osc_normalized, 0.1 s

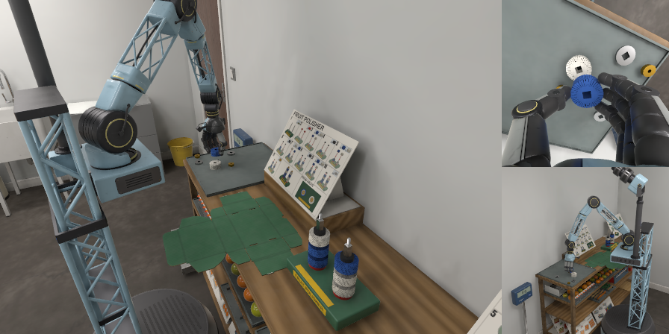R 574 283 97, 0 0 -100, -12 99 -1, 52, tips 0 -36 175, 30 30 177, 0 39 179, -30 30 177. Base. Camera -86 -1053 740, 48 75 -45, 83 -56 -5

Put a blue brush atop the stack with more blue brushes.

[-0.019, -0.141, 0.046, 0.000, 0.003, -0.021, 0.52, 0.000, 0.000, 0.000, 0.000, 0.000, 0.000, 0.000, 0.000, 0.000, 0.000, 0.000, 0.000, 0.000, 0.000, 0.000]
